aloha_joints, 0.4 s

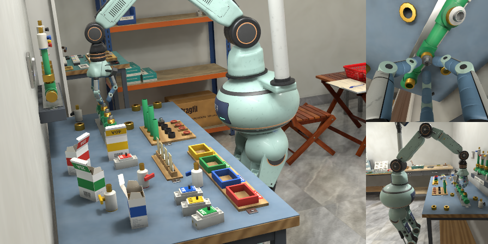R joints 5 37 91 1 48 -6, 550 -47 117, 0 0 -100, 100 1 0, 22, tips 0 -19 146, 17 10 147, -17 9 146. Torso joints 319. Base. Camera 714 1767 574, -24 -92 -30, -96 27 -8
[0.087, 0.649, 1.584, 0.012, 0.830, -0.106, 0.16, 0.000, -0.019, 0.146, 0.017, 0.010, 0.147, -0.017, 0.009, 0.146, 0.319, 0.000, 0.000, 0.000]

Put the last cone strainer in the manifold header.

[0.038, 0.463, 1.803, 0.007, 0.798, -0.054, 0.16, 0.000, -0.019, 0.147, 0.017, 0.009, 0.147, -0.017, 0.010, 0.147, 0.319, 0.000, 0.000, 0.000]
